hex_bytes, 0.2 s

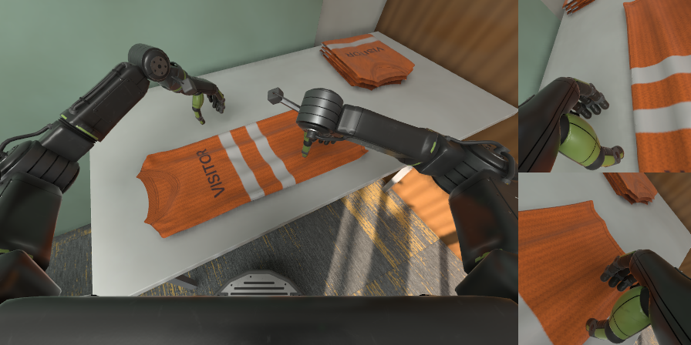R 146 427 379, -4 100 3, 60 0 80, 55, tips 15 12 124, 21 82 125, 4 82 125, -12 82 122, -28 84 109. L -149 429 507, 3 100 -2, -67 0 -74, 56, tips 15 -11 124, 21 -82 125, 4 -82 125, -13 -83 121, -27 -85 109. Base. Head 0 56. Camera 1319, 0 83 56, 100 0 0

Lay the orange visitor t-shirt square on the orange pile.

85267F8437E28019766B38008008008008008008008008008008008008008008008E572C84A80481B9316A9800800800800800800800800800800800800800800800800800800800800
